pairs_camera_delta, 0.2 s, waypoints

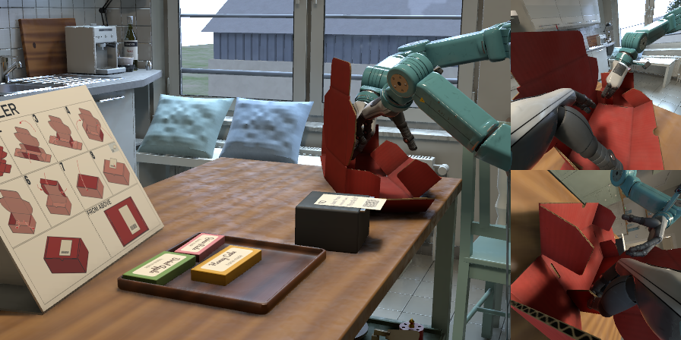R 221 -32 1801, -52 84 16, 2 20 -98, 0, tips 12 39 124, 21 49 124, 4 51 125. L 287 -63 1611, 30 76 57, 74 19 -65, 96, tips 16 12 123, 21 -105 124, 4 -106 125. Base. Camera 1253, 0 -98 -21

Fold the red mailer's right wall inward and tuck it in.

R: position x=+3 y=+10 z=+3 rotation rx=+0.5 ry=+0.3 rz=-1.2 thumb thumb_x=+10 thumb_y=+38 thumb_z=-21 index index_x=-2 index_y=-20 index_z=-12 middle middle_x=+1 middle_y=-17 middle_z=-10 | L: position x=+2 y=-3 z=-13 rotation rx=+7.5 ry=-3.9 rz=-5.4 thumb thumb_x=+0 thumb_y=+0 thumb_z=+0 index index_x=+0 index_y=+0 index_z=+1 middle middle_x=+0 middle_y=+0 middle_z=+0 | base forward=+0 left=+0 turn_left=+0.0
